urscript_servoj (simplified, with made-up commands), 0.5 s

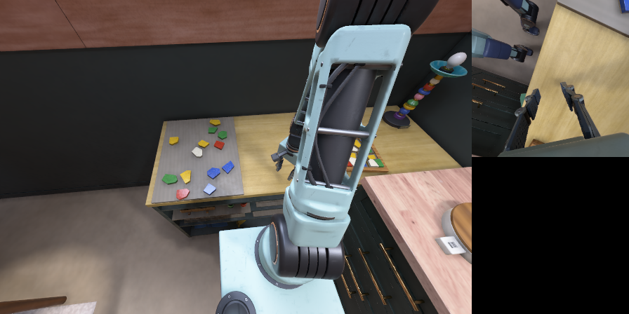R joints 8 26 -13 135 10 19 24, 347 -127 902, 1 -4 -100, 80 59 -2, 52. Torso joints 414. Base. Head -6 54. Camera -8 128 1541, 58 -6 -81, -10 -100 0
servoj([0.1423, 0.4528, -0.2254, 2.3560, 0.1829, 0.3273, 0.4171])
rq_move(158)
set_torso([0.414])
set_base([0.000, 0.000, 0.0000])
set_head([-0.0994, 0.9488])

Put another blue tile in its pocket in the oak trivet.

servoj([-0.2590, 0.4119, -0.1948, 2.4407, 0.2019, 0.3003, 0.6802])
set_head([-0.1006, 0.9461])
